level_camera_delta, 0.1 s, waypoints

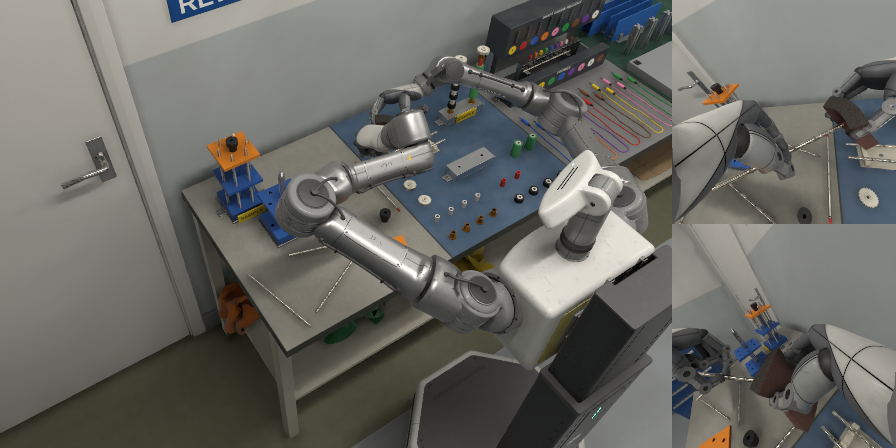R 146 1164 1279, -29 54 -79, -93 3 36, 36, tips 13 20 135, 25 72 136, 7 71 136, -11 78 132. L 113 1149 1164, 12 96 24, 89 0 -45, 0, tips 18 -43 123, 19 -59 124, 7 -48 68, -11 -47 60. Base. Camera 1362, 1 78 63, 100 -1 0

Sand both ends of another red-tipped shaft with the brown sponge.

R540498483502515502485t501509500i500497499m500497499r500498500 L504499500501502500500t502472483i507526481m500500500r500500500 B500500500
